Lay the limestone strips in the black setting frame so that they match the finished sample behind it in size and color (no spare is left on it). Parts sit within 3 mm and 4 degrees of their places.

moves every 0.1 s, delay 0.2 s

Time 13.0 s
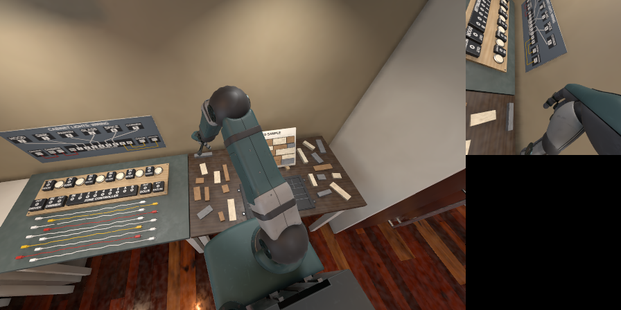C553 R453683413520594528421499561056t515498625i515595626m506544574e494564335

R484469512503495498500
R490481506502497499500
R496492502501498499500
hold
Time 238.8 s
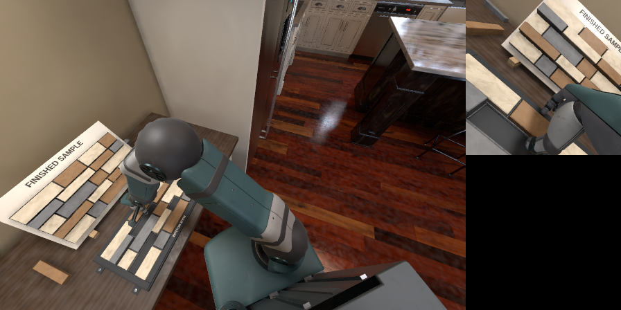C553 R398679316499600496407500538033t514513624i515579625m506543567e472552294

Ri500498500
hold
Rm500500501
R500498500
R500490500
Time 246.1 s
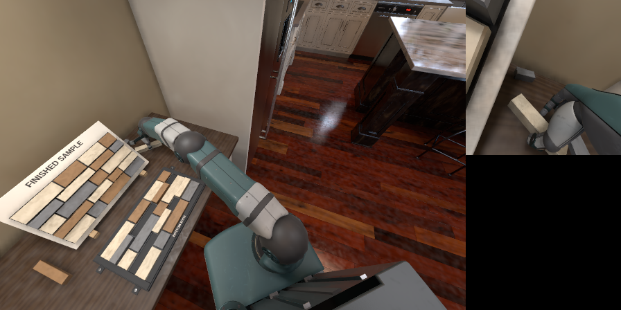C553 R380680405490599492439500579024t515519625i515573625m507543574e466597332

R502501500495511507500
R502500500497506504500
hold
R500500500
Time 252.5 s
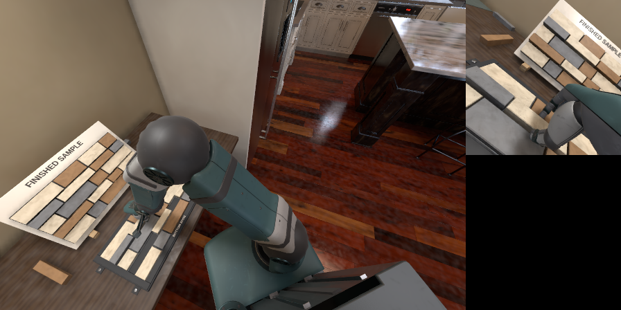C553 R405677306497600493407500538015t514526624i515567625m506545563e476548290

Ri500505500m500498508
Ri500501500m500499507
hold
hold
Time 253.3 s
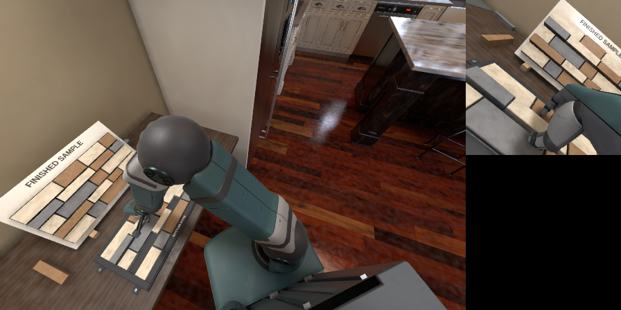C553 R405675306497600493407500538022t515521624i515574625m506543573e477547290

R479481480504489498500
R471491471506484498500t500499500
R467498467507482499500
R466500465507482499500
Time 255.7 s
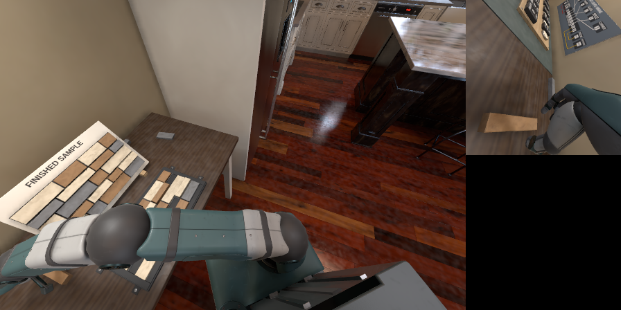C553 R338667260478592534416500446031t515515624i515579625m506544575e450577268

R500526500
R500522500
R501518500499501500500
R501514500498502499500
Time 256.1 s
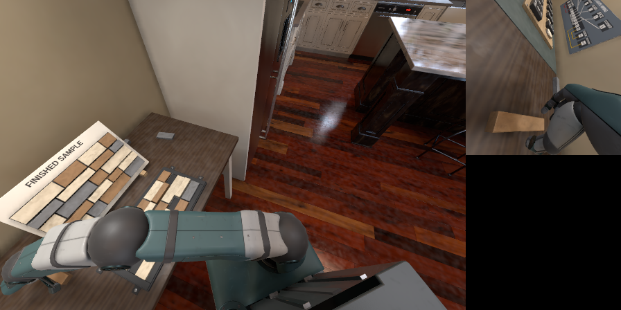C553 R338674260478591534417500445031t515515624i515579625m506544575e449581268

R499507501495506497500
R499502501491511495500
R498499501489514495500
R498499502489515495500
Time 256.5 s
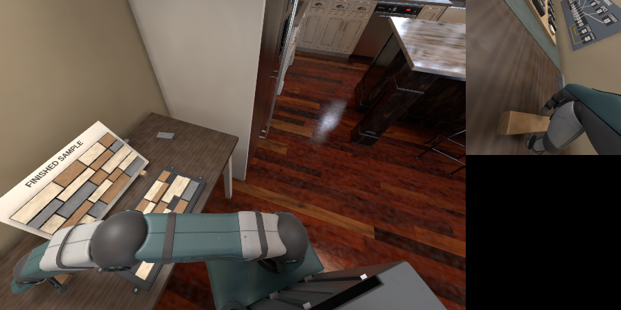C553 R338680260481593532414500448031t515515624i515579625m506544575e447586268

R499499502489515496500
R499500502489515496500
R499499502489516497500
R500499503489516498500
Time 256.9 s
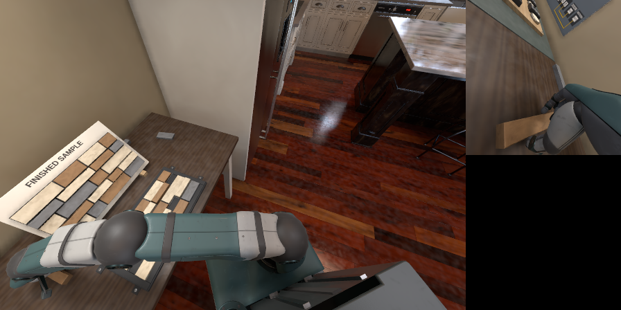C553 R338680260493598519405500467032t515515624i515579625m506544575e446588269

R500499503489516499500
R500500503489516499500i500499500
R500500503489516499500
R500500503488516500500t501501500
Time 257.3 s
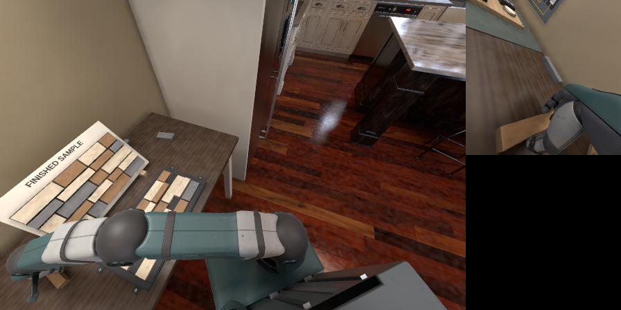C553 R338680261500600503401500490032t514514624i515580625m506544575e446589270

R501500503488516501500i499499500
R501500503488516502500t502501500
R501500503488515503500i499498500
R502500503489514503500
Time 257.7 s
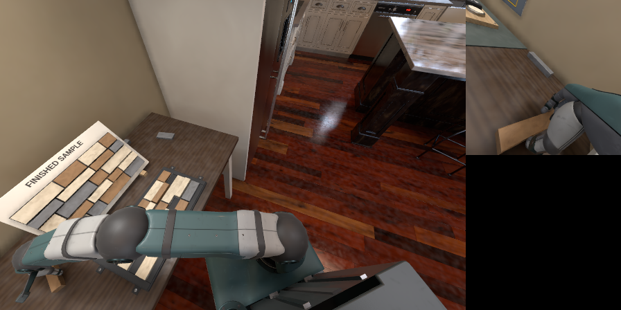C553 R338680261498599487401500513033t514514624i515580625m506544575e446588271

hold
R500500501500501500500t501502500
R499500499506493498500
R499499498510487497500
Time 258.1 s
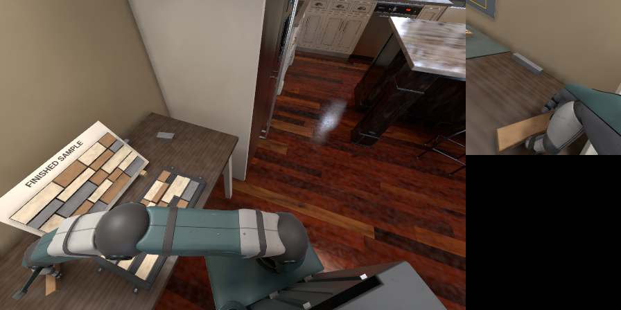C553 R338680261491596474405500531032t515514624i514579626m506544574e447585272

R499499498512485498500i501500500
R499500498512484498500t499500500
R500500498511484499500
R500499498511484500500t499505500i500495500
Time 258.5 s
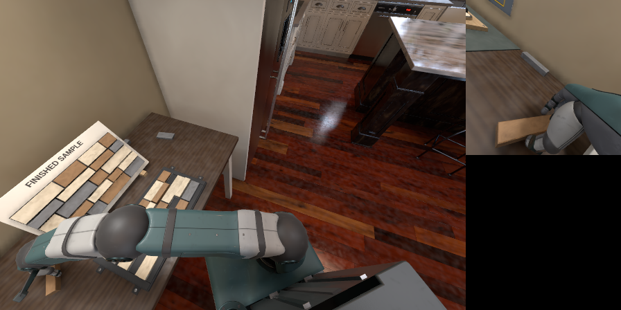C553 R337680261497599484401500516030t516515624i515578625m506544574e446587272

R500499498511484500500t500501500i500498500m500500499
R501500497511484501500t500504500i500496500m500499500
R501500497511484502500t500501500i500499500m500500499
R501500498511484502500t500503500i500498500m500500501
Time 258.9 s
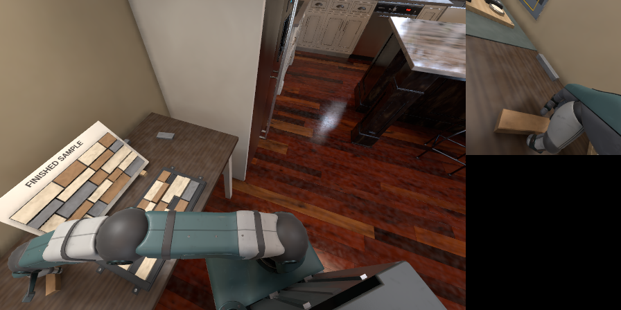C553 R337680261500600501400500493027t515518624i515576626m506544574e446589271

R501499498511484503500t500501500i500498500m500500499
R501500498511485504500t500499500i500499500m500500501
R502500498511485504500t500501500i500498500m500500499
R502501498511485505500i500499500m500500501
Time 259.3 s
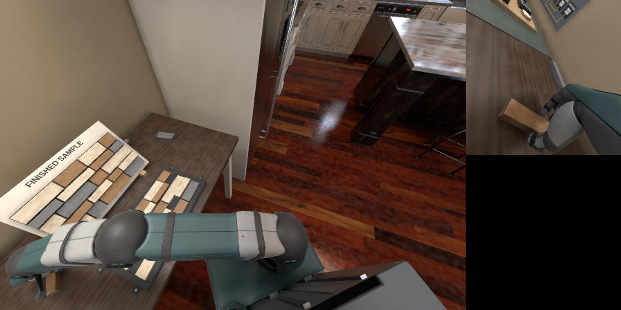C553 R338680261495598517405500470024t515520624i515574626m506544574e446589269

R502501498510487505500
R502500499509489505500
hold
R501500500502498501500
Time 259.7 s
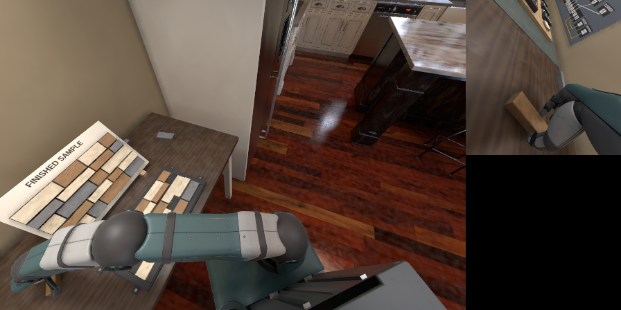C553 R338680260483594530413500451022t515520624i516572626m506543574e447586268

hold
hold
R500500500t500505500i500495500
hold
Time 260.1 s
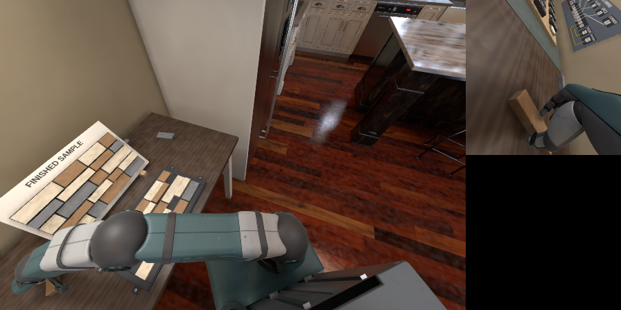C553 R338680260479592533416500446022t515521624i516572626m506543575e447585268

Rt500505500i500494500
Rt500504500i500494500
Rt500504500i500494500
Rt500503499i500496499
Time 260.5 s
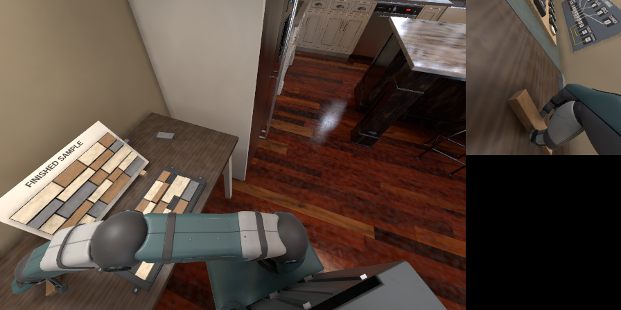C553 R338680260479592533416500446015t515525624i516567626m506543575e447585268

Rt501510498i501490497m500500497
Rt501516495i502484494
Rt501518495i502482494m500500497
Rt502519495i503481494m500500497
R500498500m500500497
R500490500m500500497
R502480499t501519495m500500497
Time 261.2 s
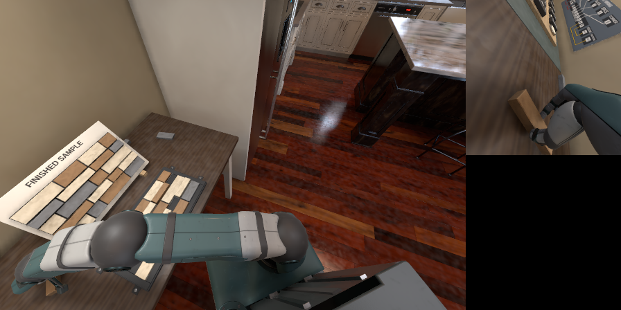C553 R338680260479592533416500446012t515527624i515564625m506544570e447585268

R507468497499501500500
R514461493498501499500t501519494m500500497
R527467488497502497500
R539479484495503496500m500500497
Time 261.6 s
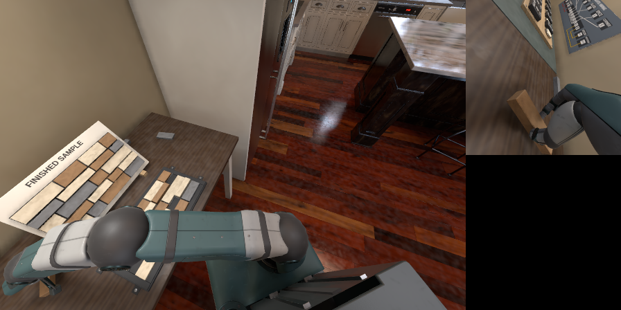C553 R340671259479592533416500447012t515527625i516565626m506544567e449580268

R546488486494505496500
R549492491493507496500
R550494501492510495500m500501499
R549494510492512495500
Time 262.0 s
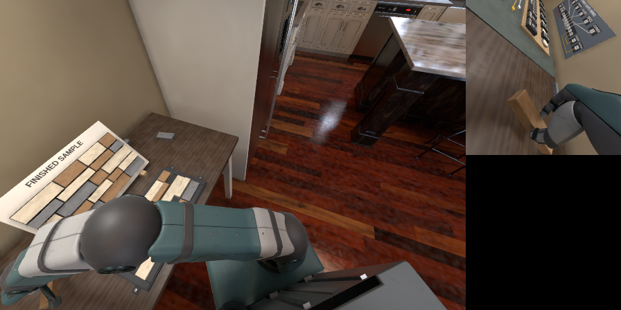C553 R356663254485595527413500451011t515528624i516565626m506544564e459564266

R547494519492514496500
R545495525492515496500
R539495531492516497500
R532495536493517497500
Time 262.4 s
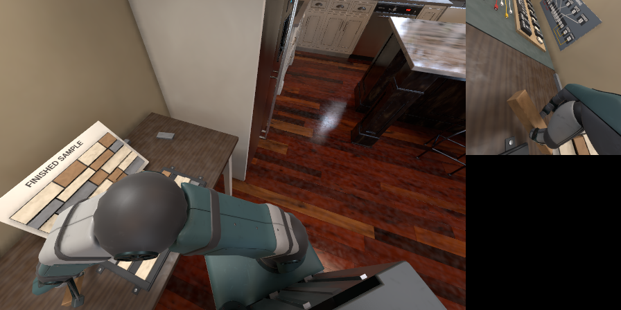C553 R376661258493598517406499467012t515528624i516565626m506545563e470551269

R524495541493517498500
R518496545494517499500
R512496547495517499500
R509497546496515499500
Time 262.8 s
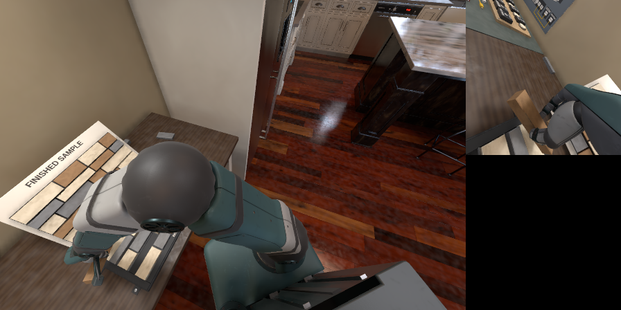C553 R389659272499600507400499491012t515528624i516565626m506545563e479544274

R506501534497511500500
R504504521499507500500
R502504510
hold
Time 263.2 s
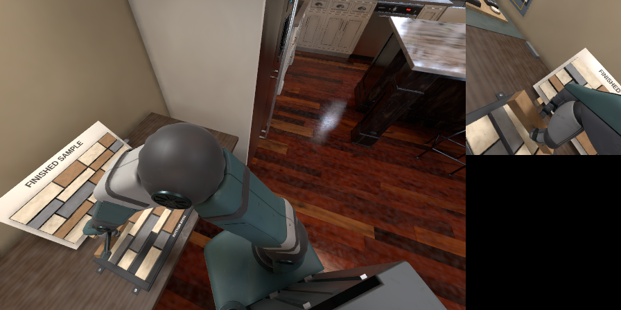C553 R393659287500600501400500510012t515528624i516565626m506545563e482542280

hold
hold
B499500499
R500499500500500500500 B492500494
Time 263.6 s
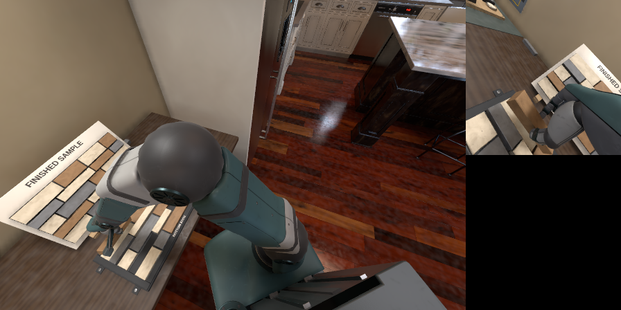C553 R393660289500600502401500511012t515528624i516565626m506545563e481542281

B479500484
B464501472
R501498499 B452502463
B444502457
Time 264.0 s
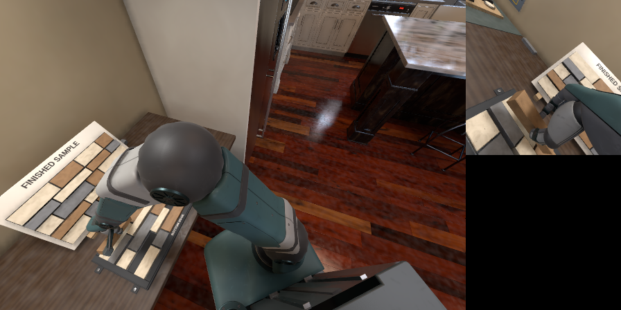C553 R393660289501600501401500511012t515528624i516565626m506545563e481542282

B440502455
B440503453
B444502456
B453502464
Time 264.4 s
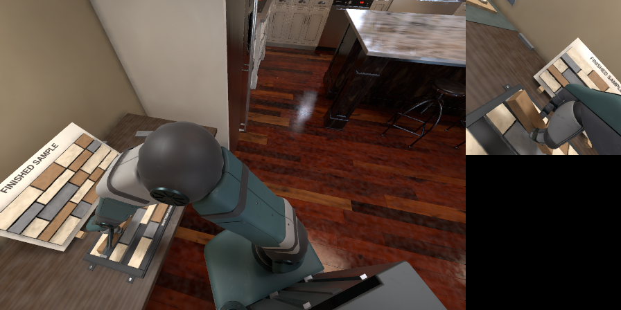C553 R393660289500600502401500511012t515528624i516565626m506545563e480542283

B465501474
B480501484
R500499500
hold
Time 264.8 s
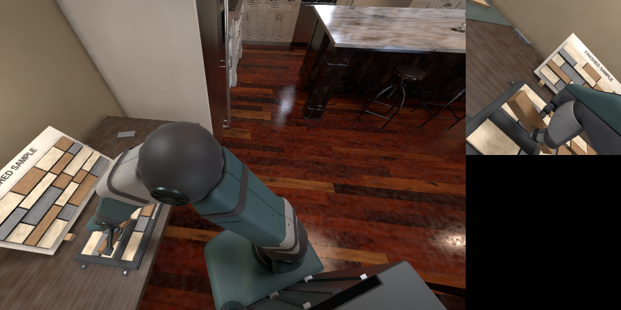C553 R393659290500600502401500511012t515528624i516565626m506545563e481542282

hold
hold
R500504498
R499508498
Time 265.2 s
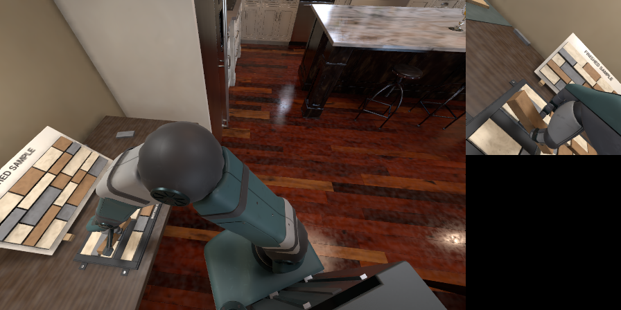C553 R393659289500600502401500511012t515528624i516565626m506545563e481542281

R500506499
hold
R501499500
hold
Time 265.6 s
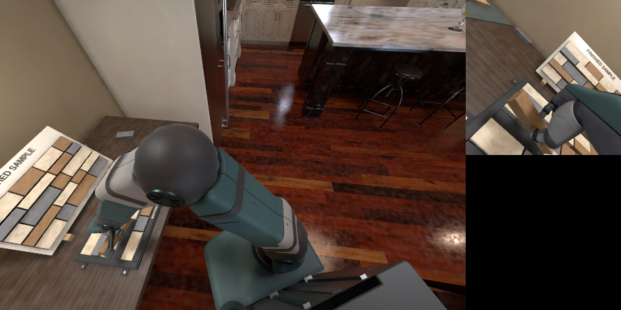C553 R393662289500600501401500511012t515528624i516565626m506545563e480543281

hold
hold
R500499499
hold
hold
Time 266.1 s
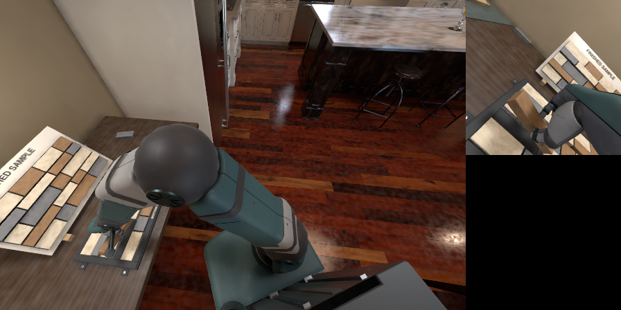C553 R393662289500600501401500511012t515528624i516565626m506545563e480543281

R500499499
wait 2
R500505500
R500512500
R500516500
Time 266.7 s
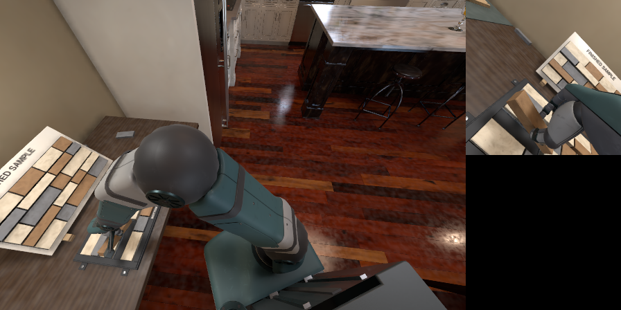C553 R393662288500600501401500511012t515528624i516565626m506545563e480543281

R500516500
R500514500
R500511500
R500511500
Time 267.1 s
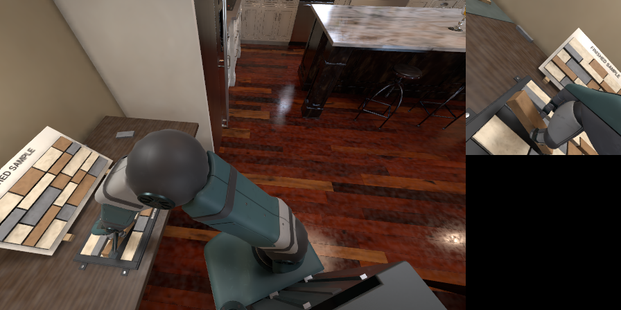C553 R393668288500600501401500511012t515528624i516565626m506545563e476546281

R501510501500501501500
R500509501
R500508500500500500500
R500507499
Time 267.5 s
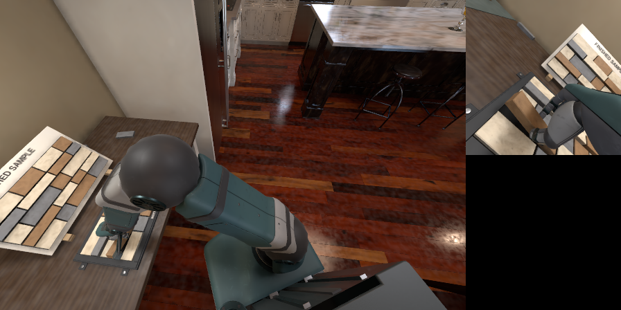C553 R392673288500600501401500511012t515528624i516565626m506545563e473549282

R500506499t502514496i502486495
Rt500505499i500495499
Rt499499500i500501500
R501500500t499497500i500503500
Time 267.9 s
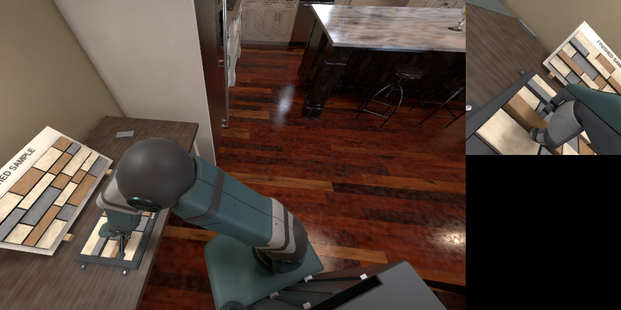C553 R392676288500600501401500511012t516527624i516565626m506545563e471551282

Rt499496500i500505500
Rt500494500i500507500m500499505
Rt500496500i500507500m500498507
Ri499506500m500499507
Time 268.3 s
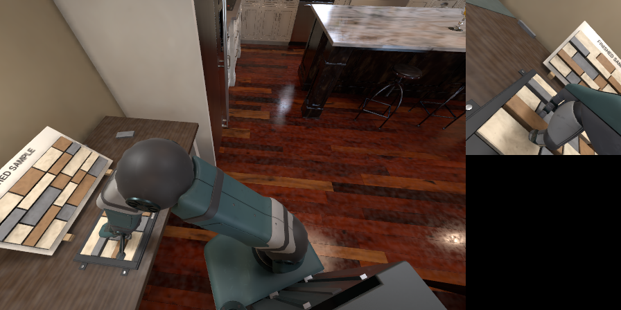C553 R392676288500600501401500511017t515524625i516568626m506545563e470551282

Rt500501500m500500506
Rt500501500
Ri500500499m500501503
Ri500498500
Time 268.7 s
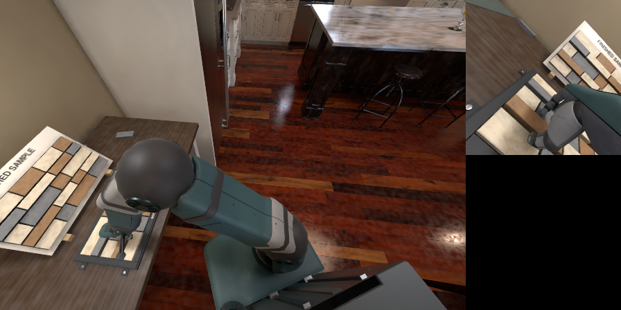C553 R392676288500600501401500511023t515521625i515575626m506543571e470551282

Ri500497500m500500501
R500498500t500498500i500499501
R500491500
R500481499t500494500i500505500
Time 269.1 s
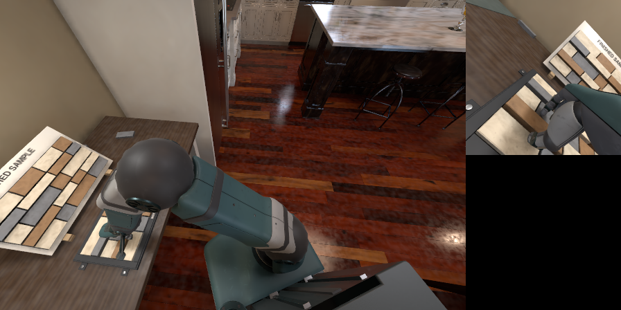C553 R392676288500600501401500511022t515521625i515573625m506544574e470551282

R501474495501498500500
R501472489502495500500t500497500
R501480478504490500500
R501491469506485500500
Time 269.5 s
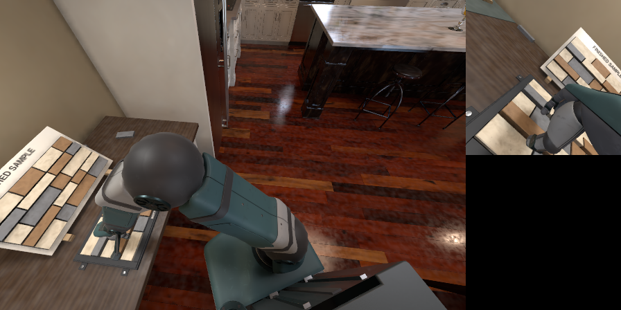C553 R392668287500600502400499509030t515516625i515578626m506543574e475547281

R502498464507483500500
R502500463507483500500
R502500462507483501500
R502500463507483501500
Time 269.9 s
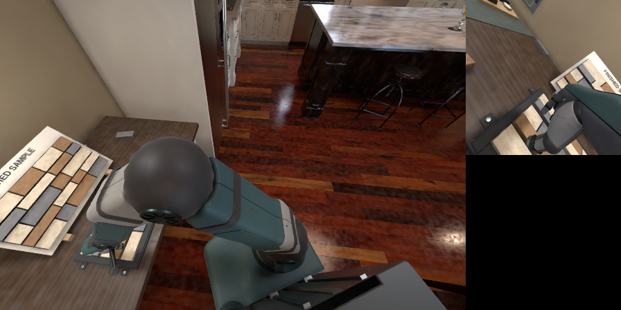C553 R393664275498599511401500488030t515516625i515578626m506543574e478544277

R503500463507483502500
R503500463507483503500
R503500462506483503500
R503501462506483503500
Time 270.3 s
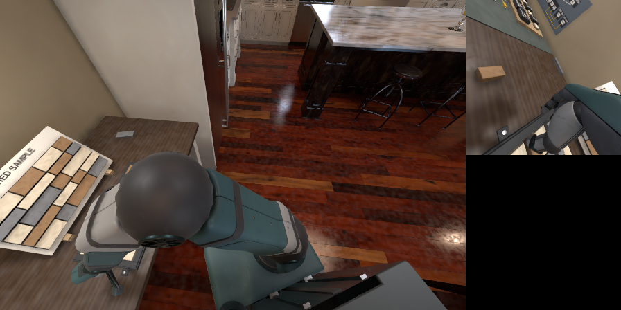C553 R394664261492598520407500463030t515516625i515578626m506543574e479544271

R503500463506483504500
R504500464506483505500
R504501464506483505500
R504501464506484506500
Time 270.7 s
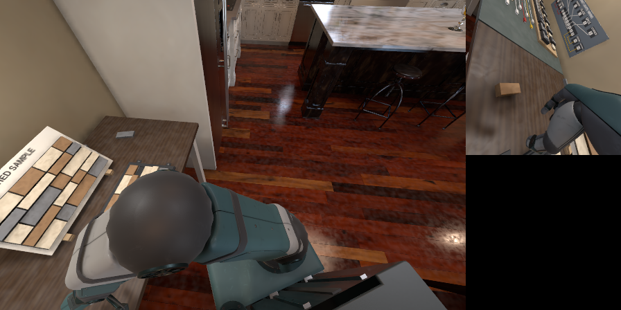C553 R394664246481595526419500442030t515516625i515578626m506543574e479544265

R504501465506484506500
R505501467506485506500
R503504474504488506500
R502507483502493504500
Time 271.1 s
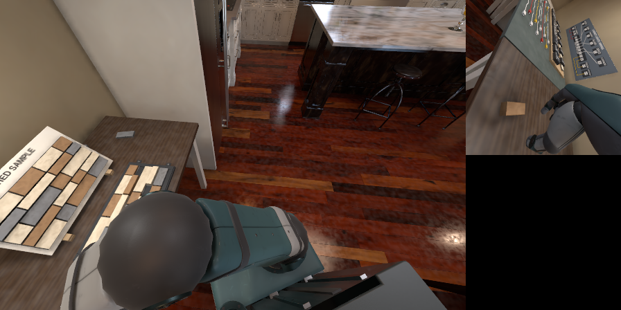C553 R395665232467590529435500424030t515516625i515578626m506543574e479545259

R502506492501497502500
hold
R501500499500500500500
hold
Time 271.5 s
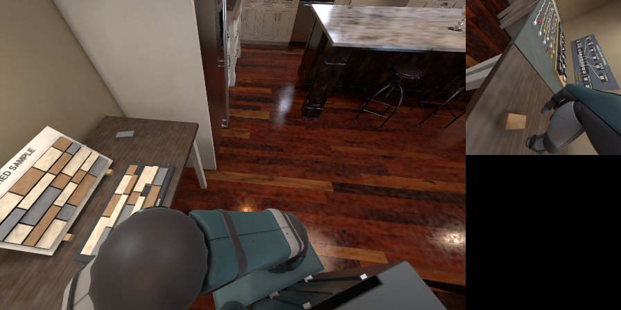C553 R396667226460587528442500418030t515516625i515578626m506543574e478547256

R500502500
R501511499501498502500
R502520499503496504500
R502524500503496504500
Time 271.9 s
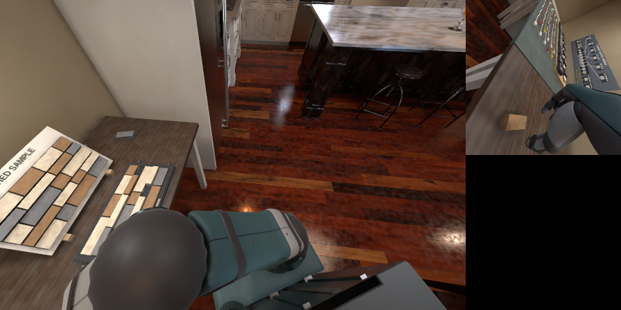C553 R396667226460587528442500418030t515516625i515578626m506543574e478547255

R502523500502497503500
R501520500
R500516500500500499500
R499509500497505495500
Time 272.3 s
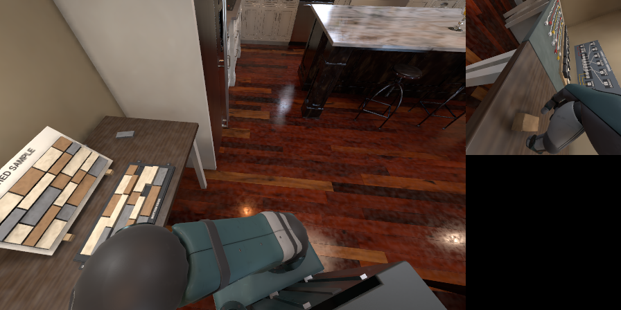C553 R396677226454584529447500415030t515516625i515578626m506543574e472552253

R499502500494510492500
R498498500492512490500
R498498501491514489500
R497498501491515490500
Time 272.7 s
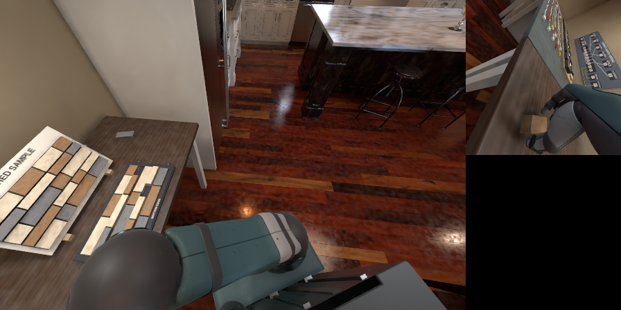C553 R396680226464589528440500420030t515516625i515578626m506543574e470555252

R498499501491514491500
R498499501491515492500
R498499501491515492500
R498499501490515493500
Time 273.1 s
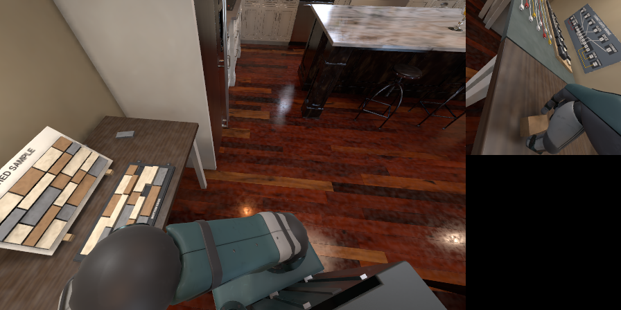C553 R396680226482596521424500435030t515516625i515579626m506543574e470555253

R499499502490516494500
R499500503490516495500
R499500503490515496500
R499500503490516496500
